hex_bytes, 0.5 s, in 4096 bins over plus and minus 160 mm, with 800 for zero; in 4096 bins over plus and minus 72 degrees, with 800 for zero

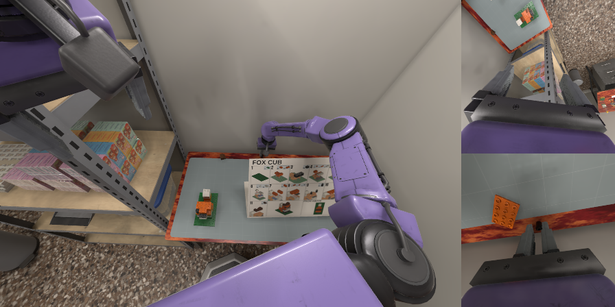R 193 707 569, 0 100 9, -100 0 3, 18. L -168 136 159, -22 96 20, -69 -1 -73, 94. Base. Camera 756, 0 78 63, 100 0 0

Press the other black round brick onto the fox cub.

7EE8098CB800800800CEF800800800800800800000800800800
